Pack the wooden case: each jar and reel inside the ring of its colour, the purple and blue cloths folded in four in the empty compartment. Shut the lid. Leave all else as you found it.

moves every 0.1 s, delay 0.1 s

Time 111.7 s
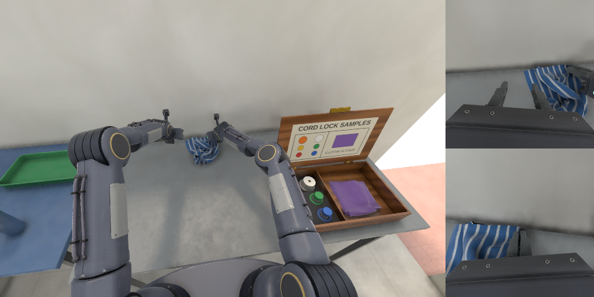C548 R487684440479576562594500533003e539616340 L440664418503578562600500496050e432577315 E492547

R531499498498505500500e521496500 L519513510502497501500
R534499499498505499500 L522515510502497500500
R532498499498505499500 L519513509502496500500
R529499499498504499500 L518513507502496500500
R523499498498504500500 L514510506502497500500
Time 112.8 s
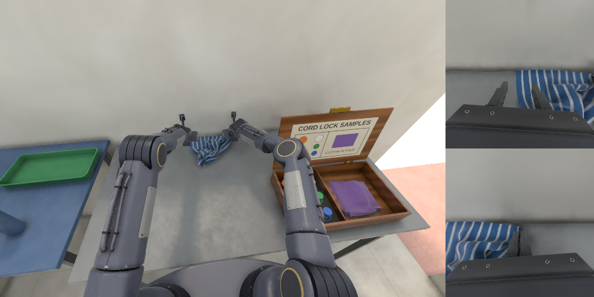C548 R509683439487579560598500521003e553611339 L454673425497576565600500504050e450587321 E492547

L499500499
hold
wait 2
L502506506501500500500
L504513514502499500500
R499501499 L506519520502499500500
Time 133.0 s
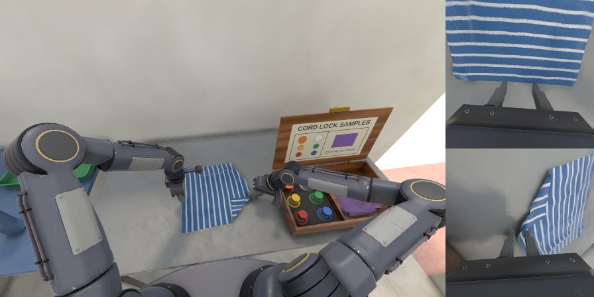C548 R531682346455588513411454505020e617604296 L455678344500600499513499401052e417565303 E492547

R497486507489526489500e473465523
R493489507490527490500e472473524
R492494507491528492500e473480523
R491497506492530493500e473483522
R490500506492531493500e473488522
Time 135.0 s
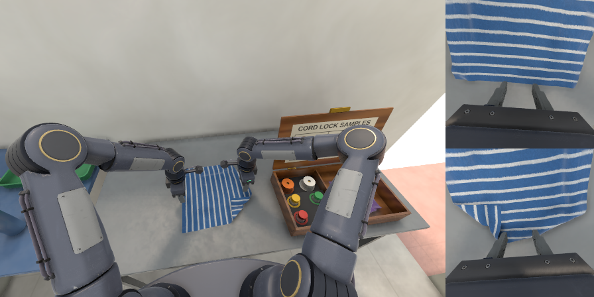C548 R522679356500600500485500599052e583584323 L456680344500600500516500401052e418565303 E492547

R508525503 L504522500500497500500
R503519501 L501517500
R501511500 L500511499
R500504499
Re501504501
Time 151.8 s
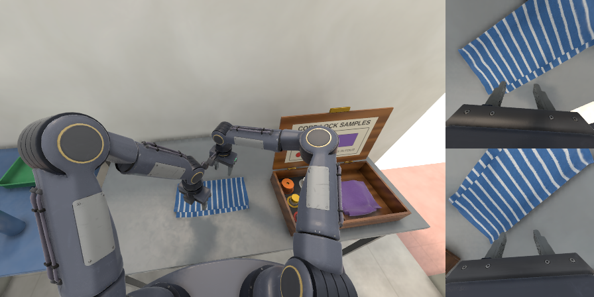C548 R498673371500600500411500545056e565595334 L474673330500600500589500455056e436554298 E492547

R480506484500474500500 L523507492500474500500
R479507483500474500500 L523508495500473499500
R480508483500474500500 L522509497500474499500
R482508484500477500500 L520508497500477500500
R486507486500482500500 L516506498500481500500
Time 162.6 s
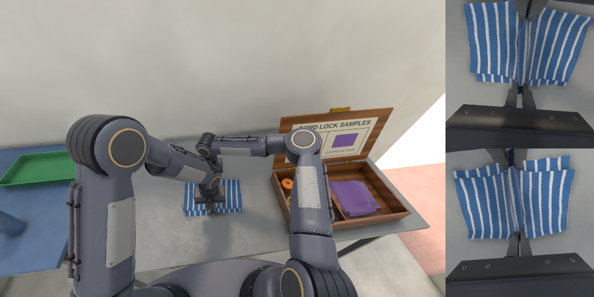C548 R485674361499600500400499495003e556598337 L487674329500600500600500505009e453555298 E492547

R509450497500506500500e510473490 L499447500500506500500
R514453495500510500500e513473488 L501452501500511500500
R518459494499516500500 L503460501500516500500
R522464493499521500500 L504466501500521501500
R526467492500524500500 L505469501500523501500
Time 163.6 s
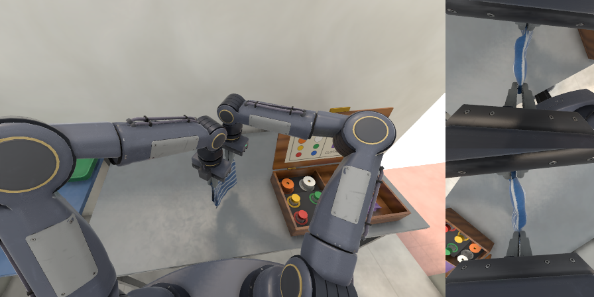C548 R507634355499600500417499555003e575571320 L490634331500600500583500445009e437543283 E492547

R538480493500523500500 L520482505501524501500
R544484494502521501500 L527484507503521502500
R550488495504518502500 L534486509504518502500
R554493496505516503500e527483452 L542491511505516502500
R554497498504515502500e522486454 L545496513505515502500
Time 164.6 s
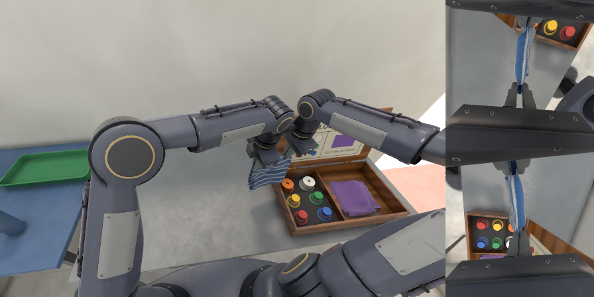C548 R557624352496599514468485593003e594553277 L529624342496599514532514406010e462553294 E492547

R551499498504514502500 L543499512505514502500
R539499498504511501500 L533499509504511501500
R525499499503507500500e499498489 L522499506503507500500
R512500499501504500500e501501495 L510500503
Re501501499 L503501500501502500500
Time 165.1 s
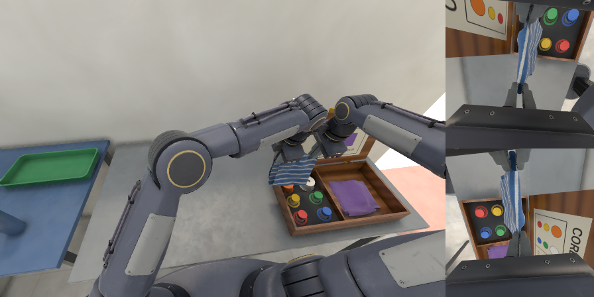C548 R578624351497598521487479597003e591548264 L546623347497598520513521403010e479563297 E492547

L499501499
hold
hold
hold
R499500498
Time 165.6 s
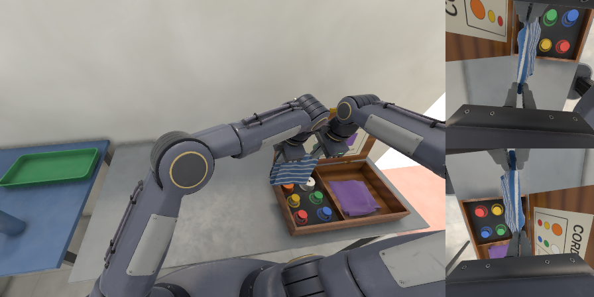C548 R578624351497598521488479597003e591548264 L547623347497598521512521403010e480563297 E492547

hold
hold
hold
hold
B500495500
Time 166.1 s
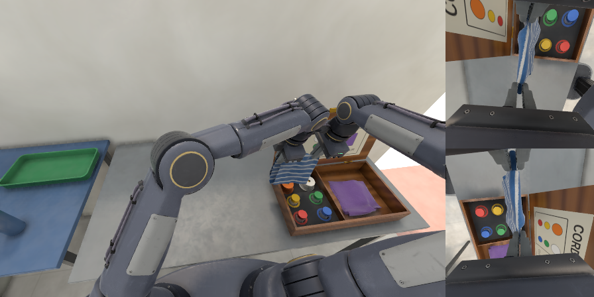C548 R578624351497598521488479597003e591548264 L547623347497598521512521403010e480563297 E492547

B500485500
B500473500
B500461500
B500450499
B500442499
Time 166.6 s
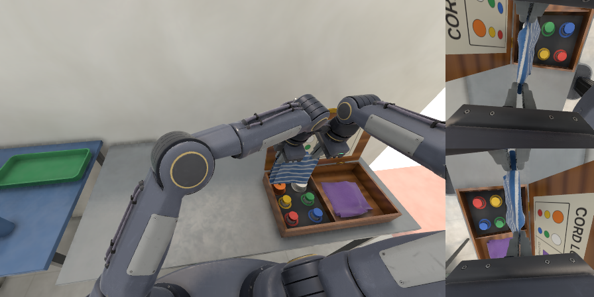C548 R579623351497598521488479597003e590548263 L547623347497598521512521403010e478563296 E492547

B500436499
B500433500
B500431500
B500431499
B500437499
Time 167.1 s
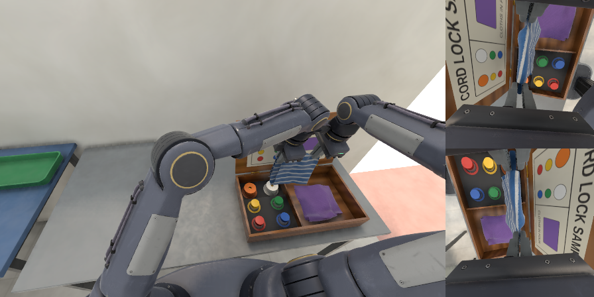C548 R579624351497598521488479597003e588548263 L547623347497598521512521403010e476563296 E492547

B500444499
B500451500
B500461500
B500473500
R497500498 B500486499
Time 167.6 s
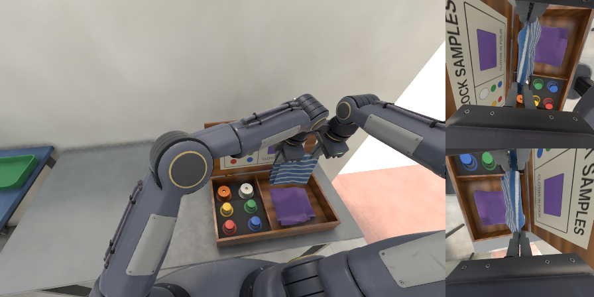C548 R578624351497598520488479597003e589548264 L546623347497598521512521403010e477563296 E492547

hold
hold
hold
hold
hold
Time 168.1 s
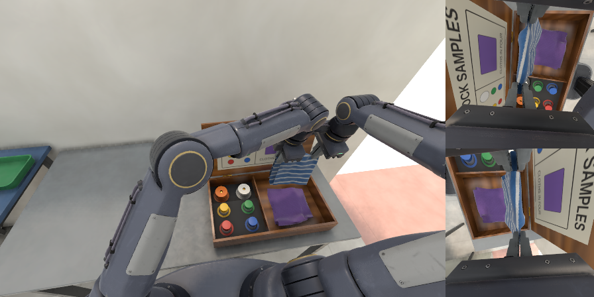C548 R578624351497598521487479597003e591548264 L547623347497598521512521403010e480563297 E492547

hold
hold
hold
hold
hold
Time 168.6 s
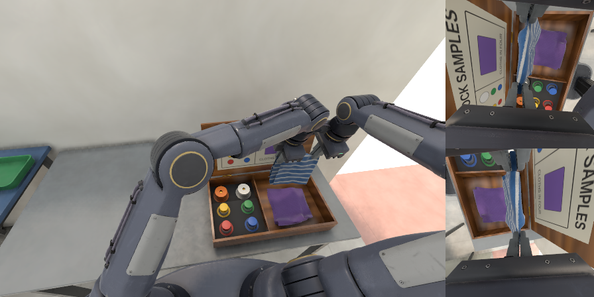C548 R578624351497598521488479597003e591548264 L547623347497598521512521403010e480563297 E492547

hold
hold
hold
hold
hold
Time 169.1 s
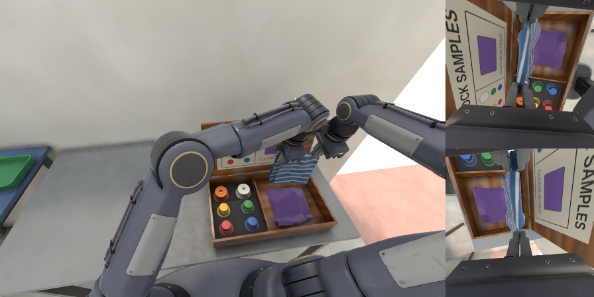C548 R578624351497598521488479597003e591548264 L547623347497598521512521403010e480563297 E492547

hold
hold
hold
hold
hold
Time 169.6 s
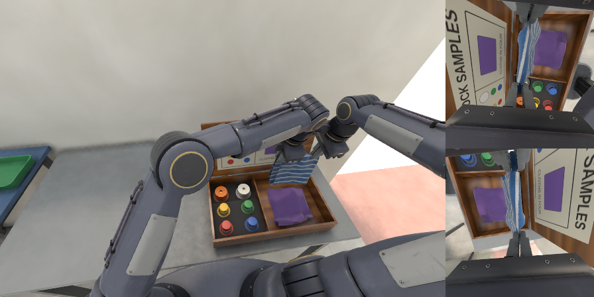C548 R578624351497598521488479597003e591548264 L547623347497598521512521403010e480563297 E492547

hold
R498512504 L498513504
R497526510 L497527509
R497541515 L496542513
R497549512499500499500 L497549511499499499500
R499550496497500499500 L498552496497499499500
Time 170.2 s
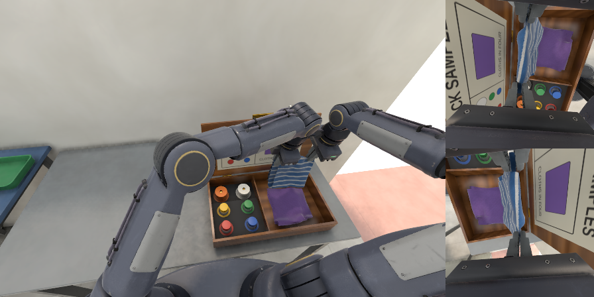C548 R578633355497598520487480597003e597554270 L546633351497598521512521403010e480566299 E492547

R501548478496500499500e512514507 L501549478495500499500
R504545465495500499500 L504545464495500499500
R505543460495500499500 L505543460494500499500
R505539460494500499500 L505540460494500499500
R505538460494500499500 L504538460494500499500
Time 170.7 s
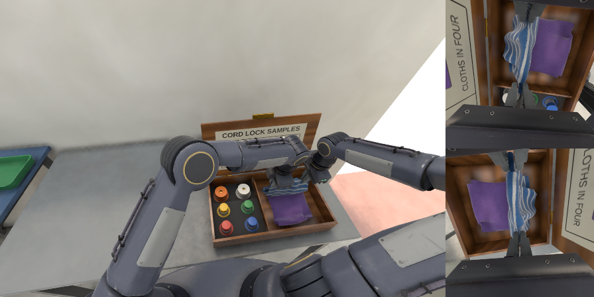C548 R579657345498599513487487598003e603560274 L547657341498599513513513402010e482571302 E492547

R504535463494500499500 L504535462494500499500
R504534463494500499500 L504534463494500499500
R503528468495500499500e509510499 L504528469494500499500
R503522474496500499516e508509499 L503523474495500499510
R501513485497500500500 L501513485497500499508
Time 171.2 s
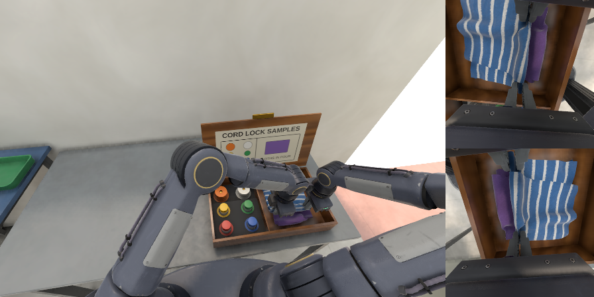C548 R581675326500600502487498599003e606564273 L549675322500600502513502401010e486575303 E492547

R500505494 L500505494
hold
hold
L499501499
R499500498 L499500498
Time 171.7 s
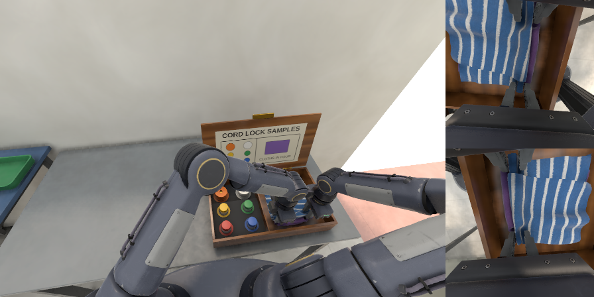C548 R582678323500600500487500599019e608565273 L550678319500600500513500401018e486577303 E492547

R500496491 L500496491
R501488485 L501488485
R502470487 L501470486e493483492
R501456493500501500540 L499455493e487478492
R501453500500502500540 L493452497500498500500e482475491
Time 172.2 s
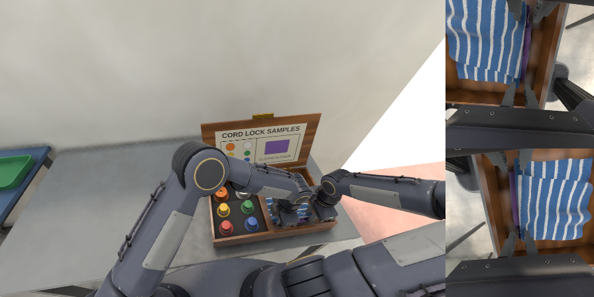C548 R582673319500600500487500599019e603559268 L550673314500600500513500401018e485572301 E492547

R501459504500504502540 L485459497500494500500e480475490
R501471507500508505540 L473472497500488500500e474475491
R502479510501512506540 L463480497500483500500e469474491
R503485511501514507540 L457486498500481501500
R504486512501514507540 L457487498500480500500
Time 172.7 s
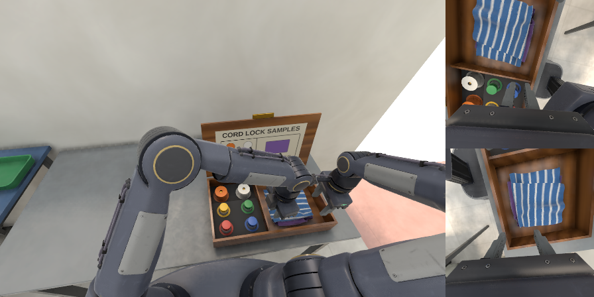C548 R583654321495600501498499600059e590547259 L541654313500600500529500404018e473559296 E492547

R505487513500514507540 L455487498500480500500
R504487514501514507540 L455487497500480500540
R503486513501514507540 L455489497500480501540
R502486513501514506534 L454490497500480500540
R502486513501514505500 L450493497500480500540
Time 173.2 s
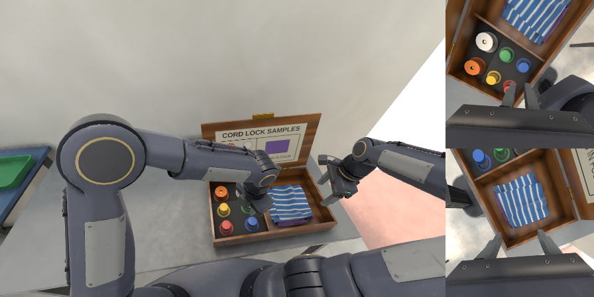C548 R586646328483598505523499597081e591548259 L518647313500600501560500420018e456548289 E492547

R501487512502514504500 L446497496499480500540
R501487511502514503500 L444500495499480501540
R500487511502513503500 L444500496500480501540
R501488511502513503500 L445500496500480500540
R501487512502513503500 L443501496500480500540
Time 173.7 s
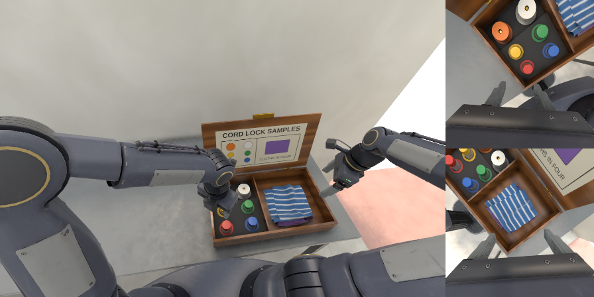C548 R587639335478597512546500589101e590547259 L491645312500600500585500447058e438541277 E492547

R500487512502513503500 L443501496500480500540
R499487512502513503500 L444501496500480501530
R499487511502513502500 L445501496500481501500
R500487511502513502500 L447501496500482500500
R500490508502510502500 L459501496500486500500
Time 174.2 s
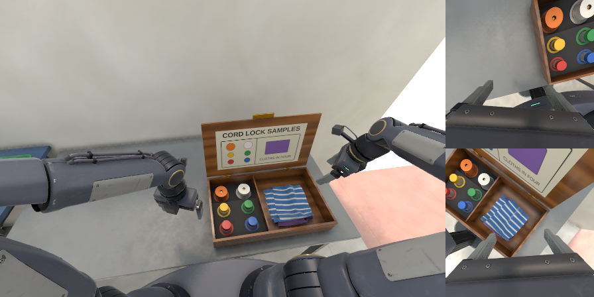C548 R587632341477595521566500575101e586545259 L463645310500600500598500480110e424538263 E492547

R500494505501507502500 L472501497500490501500
L486501498500495501500
L495501499
hold
hold
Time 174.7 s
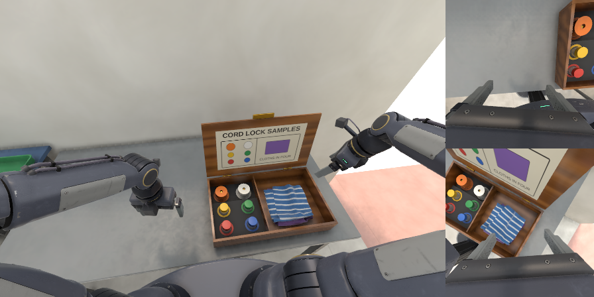C548 R588629344477594525574500568101e585544259 L450645309500600500600500495110e420538256 E492547

R492494503502503500500
R484485507503507501500
R473475512504511502500
R466469515505514503500e435477506
R462465517506515503500
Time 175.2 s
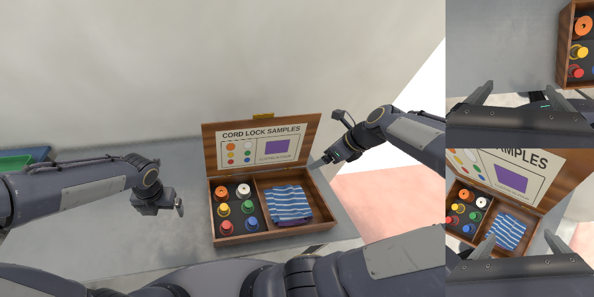C548 R580622348478592531581499559101e575539260 L450645309500600500600500495110e420538256 E492547

R461464518506516502500
R462464518507516503500
R462463518507517503500 L500500499
R463464517507516503500e452501494
R461464519507516503500e451504496
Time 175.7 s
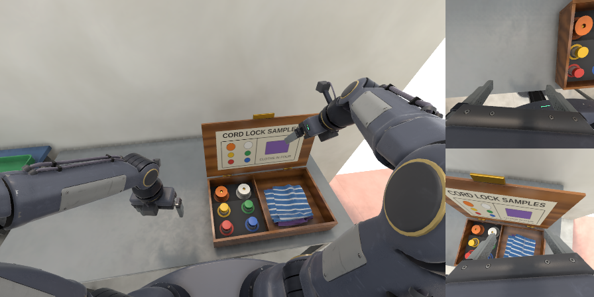C548 R561603358486587547594498533101e544533260 L450645310500600500600500495110e420538256 E492547

R461469523507514503500e458506501
R462477529507512503500e466507508
R466491537508507503500e476506518
R470504541508502502500
R477515536507500501500
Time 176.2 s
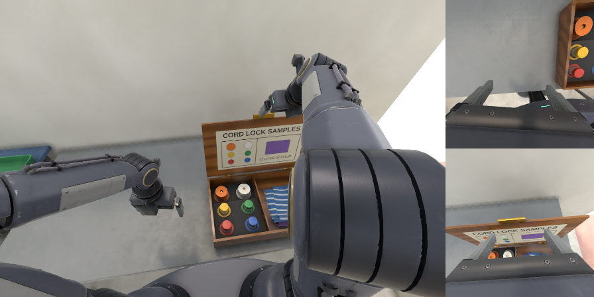C548 R542592373493580560599500513101e524536263 L450645310500600500600500495110e420538256 E492547

R484521525505500501500
R493524513
R499525505
R501517500
hold
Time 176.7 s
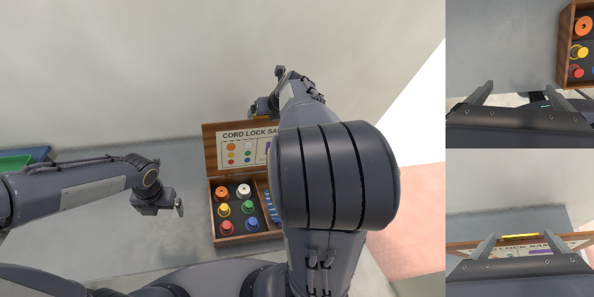C548 R536603383492577564599500513101e521538272 L450645309500600500600500495110e420538256 E492547

hold
R501501499500500500470
R501501499
hold
hold
hold
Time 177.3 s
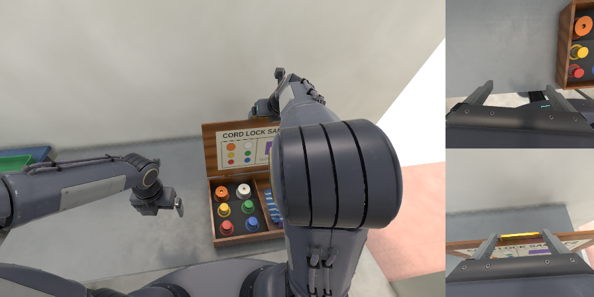C548 R536603383492577564599500513087e522538272 L450645309500600500600500495110e420538256 E492547

hold
hold
hold
Re506499499
Re518495497
Re528493497
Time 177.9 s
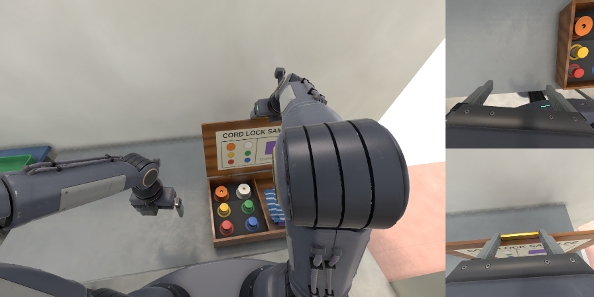C548 R536603383492577564599500513080e523538272 L450645309500600500600500495110e420538256 E492547

Re531493497
Re532495498
Re531496499
Re530497500
R500500496e528498499
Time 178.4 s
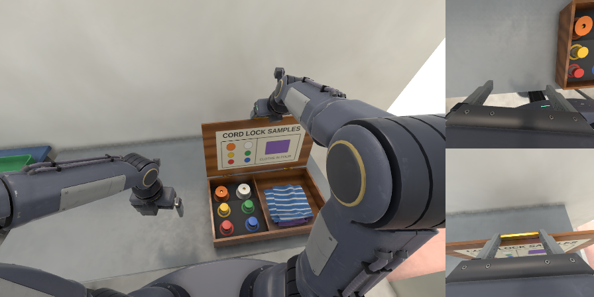C548 R536603383493577564599499512080e536535271 L450645309500600500600500495110e420538256 E492547

R502499484497499501500e525498489
R504497470494499500500e521497479
R505497460492499500500
R505499457492499499500e526499472
R506502457491499499500e531502473
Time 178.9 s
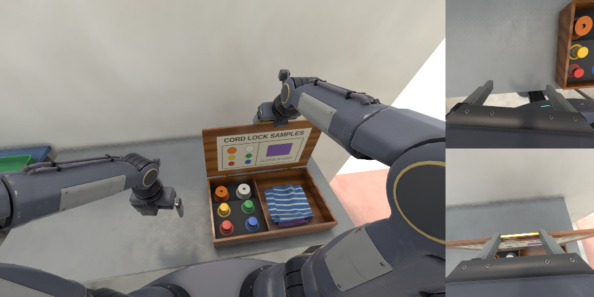C548 R538601371493581558599500513080e548534263 L450645309500600500600500495110e420538256 E492547

R505505458491500499500e524503475
R505508460491500498500
R506511457491500498500
R507516451490500498500
R507521446488500498500
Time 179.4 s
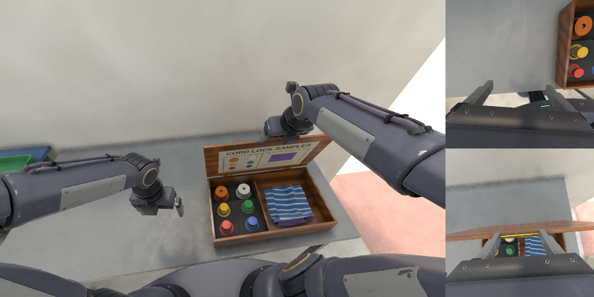C548 R541604351494588547599500513080e555534250 L450645310500600500600500495110e420538257 E492547

R507526446488500498500
R507530450488500498500e482504476
R507534452488500498500e484503480
R506537456488500498500
R506541459489500498500
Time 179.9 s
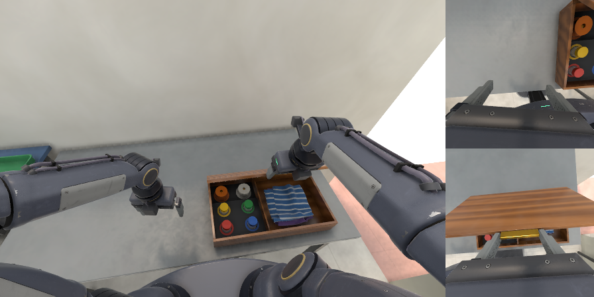C548 R544617325496596528599500513080e546536235 L450645310500600500600500495110e420538257 E492547

R505544462489500498500
R505546466489500498500
R504548470489500498500
R504551475489500498500e516493536
R503547480490500498500
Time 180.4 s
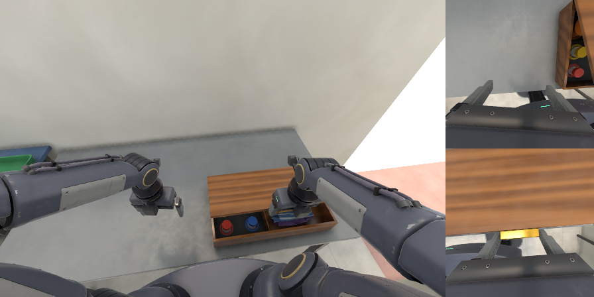C548 R546640306499600509599500513080e548536238 L450645310500600500600500495110e420538257 E492547

R502535488492500499500
R502525493494500499500e540504534
R501522494495500499500e558513534
R501523494496500499500e578526538
R501522495496500499500e574534540
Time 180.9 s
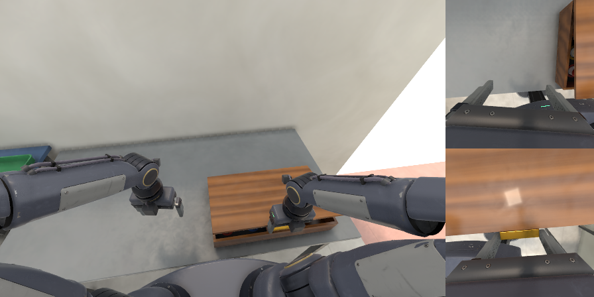C548 R547656300501600496599500513080e567536257 L450645310500600500600500495110e420538256 E492547

R501523496496500499500
R501522497495500499500
R501519497495500499500
R501517498496500499500
R501516498496500499524
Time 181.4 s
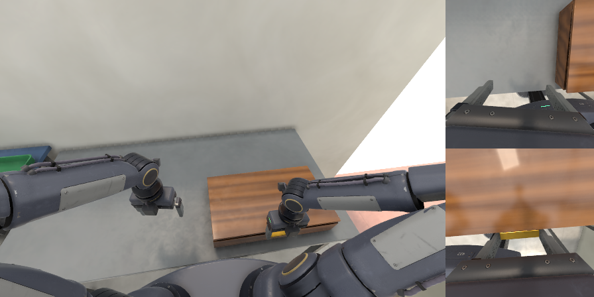C548 R547667299501599489599500513080e594552277 L450645310500600500600500495110e420538256 E492547

R501510498
hold
hold
R499502499
R499501499
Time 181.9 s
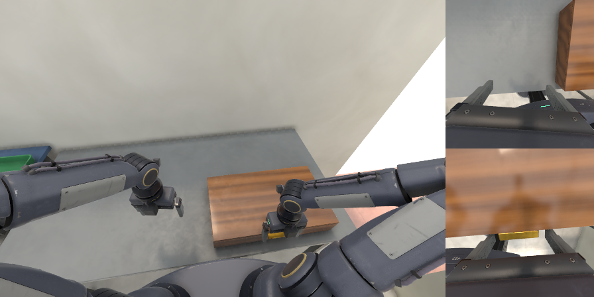C548 R548670299502599487599500513104e596557283 L450645310500600500600500495110e420538256 E492547

hold
hold
hold
R499488500
R499476501500500500506
R501468502e477470458
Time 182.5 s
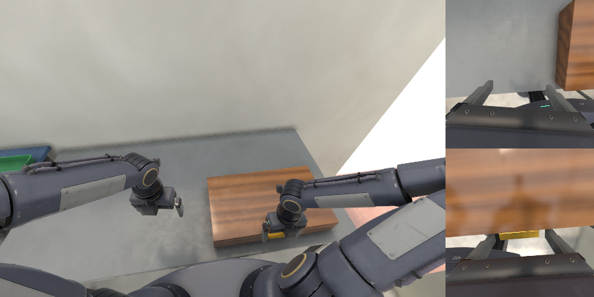C548 R547668299502599486599500513104e595555281 L450645309500600500600500495110e420538256 E492547

R503467503e467468454
R504467504e444462451
R506472507501500500500e418460457
R509478510503500501500
R511482512504500501500
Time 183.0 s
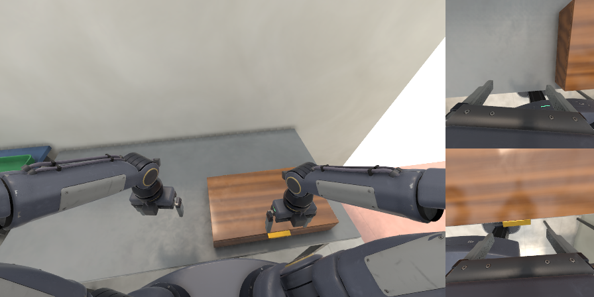C548 R549651301502599487599499513110e571538260 L450645310500600500600500495110e420538256 E492547

R513481514505500501500
R518476517505500501500
R524469522506500501500
R524470522506499501500
R519478516505500500500
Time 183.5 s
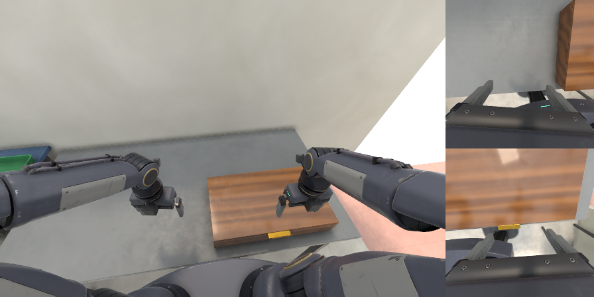C548 R558639310500600496599500513110e552534250 L450645310500600500600500495110e420538256 E492547

R511488509503500500500
hold
hold
hold
hold
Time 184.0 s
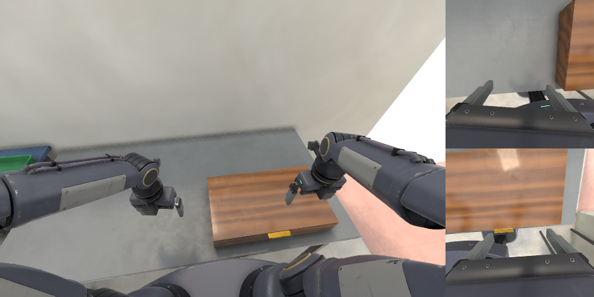C548 R563633314500600500599500513110e551534248 L450645310500600500600500495110e420538256 E492547

hold
R500501500
hold
hold
hold
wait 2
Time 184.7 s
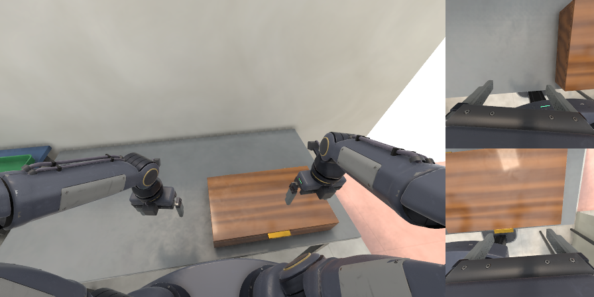C548 R563633315500600500599500513110e551534249 L450645310500600500600500495110e420538256 E492547

hold
hold
hold
hold
hold
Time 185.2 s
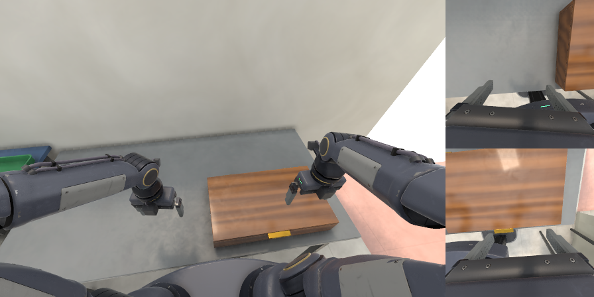C548 R563633315500600500599500513110e551534249 L450645310500600500600500495110e420538256 E492547

done
